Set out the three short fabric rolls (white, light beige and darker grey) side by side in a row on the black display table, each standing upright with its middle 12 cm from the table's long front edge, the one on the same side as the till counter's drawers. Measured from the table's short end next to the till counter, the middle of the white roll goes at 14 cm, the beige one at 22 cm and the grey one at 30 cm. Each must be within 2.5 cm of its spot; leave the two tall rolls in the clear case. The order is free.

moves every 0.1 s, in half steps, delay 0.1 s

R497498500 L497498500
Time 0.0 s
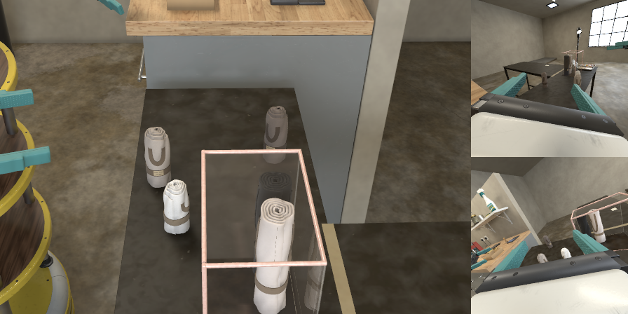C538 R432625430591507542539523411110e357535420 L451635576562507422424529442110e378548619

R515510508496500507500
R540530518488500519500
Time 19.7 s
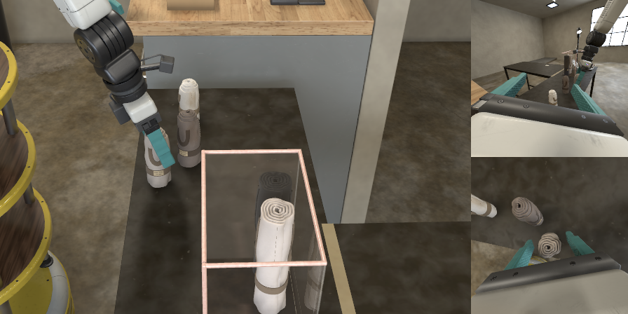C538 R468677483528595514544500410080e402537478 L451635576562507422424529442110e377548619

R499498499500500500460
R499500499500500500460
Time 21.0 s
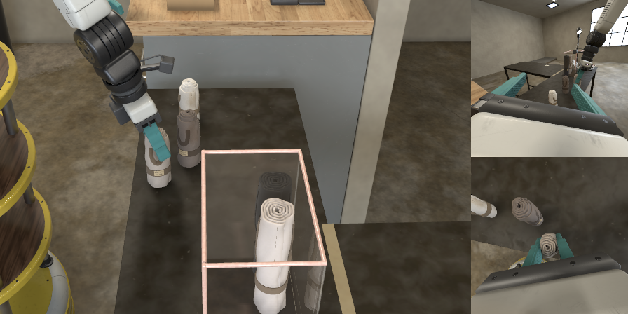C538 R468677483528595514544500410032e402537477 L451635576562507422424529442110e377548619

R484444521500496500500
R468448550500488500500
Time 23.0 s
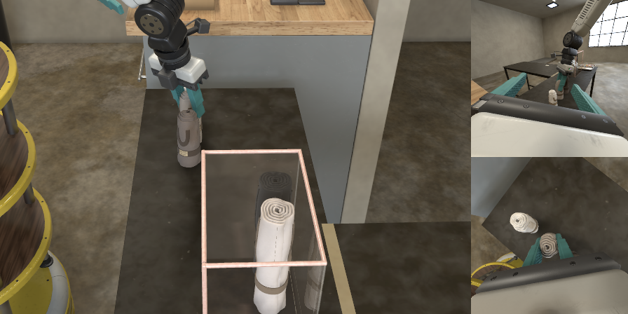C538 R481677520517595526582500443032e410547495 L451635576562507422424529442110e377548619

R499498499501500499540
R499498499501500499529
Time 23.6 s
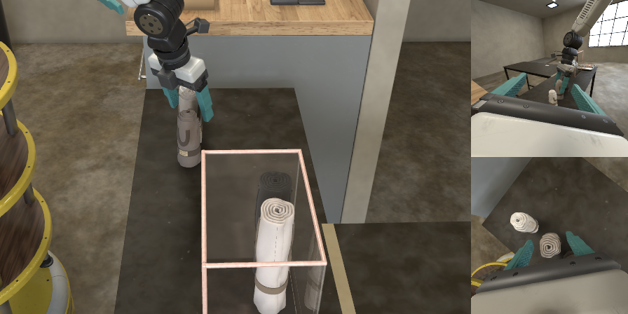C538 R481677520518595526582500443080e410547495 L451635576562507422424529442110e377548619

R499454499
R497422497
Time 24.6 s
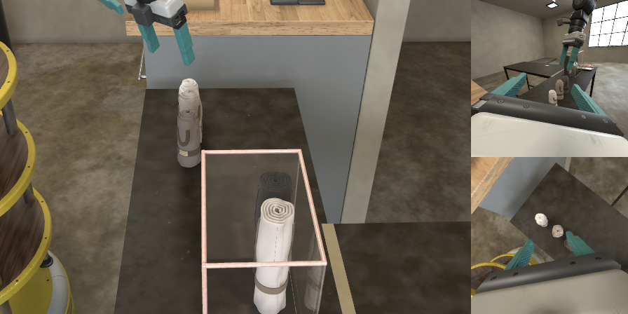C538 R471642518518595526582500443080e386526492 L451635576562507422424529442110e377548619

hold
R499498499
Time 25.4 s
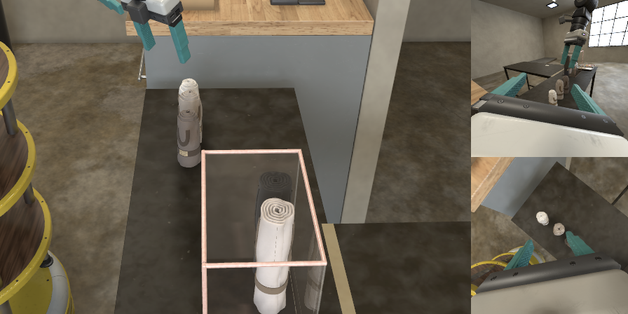C538 R470641517518595526582500443080e385526492 L451635576562507422424529442110e377548619

R499498499
hold
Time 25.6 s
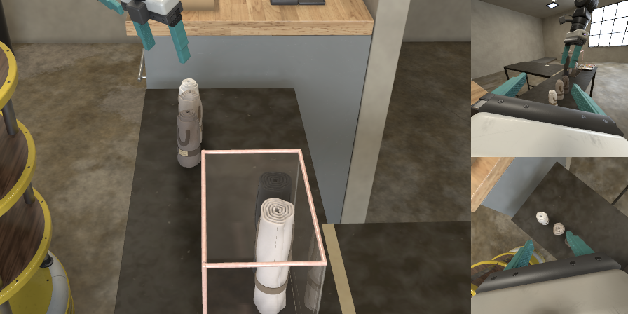C538 R470641517518595526582500443080e385526491 L451635576562507422424529442110e377548619

hold
hold
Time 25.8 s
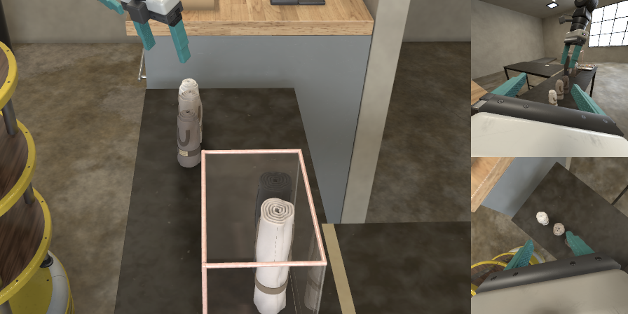C538 R470641517518595526582500443080e385526492 L451635576562507422424529442110e377548619

hold
hold
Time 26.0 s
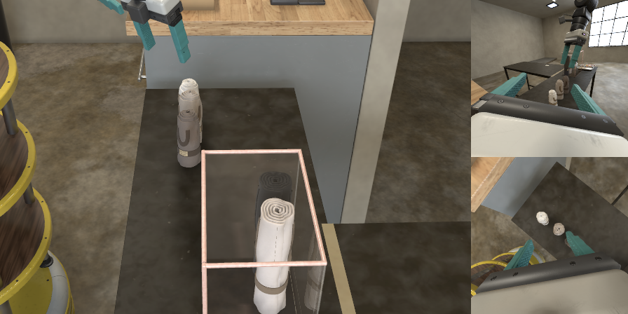C538 R470641517518595526582500443080e385526492 L451635576562507422424529442110e377548619

hold
hold
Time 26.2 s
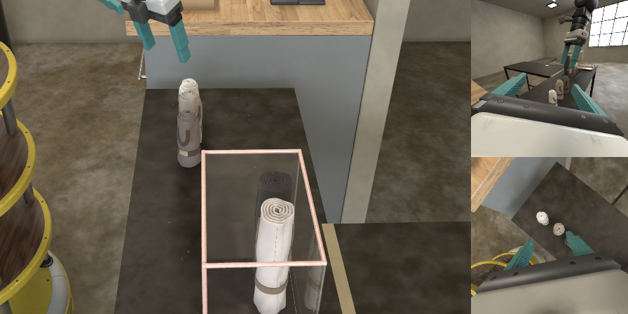C538 R470641517518595526582500443080e385526492 L451635576562507422424529442110e377548619

done
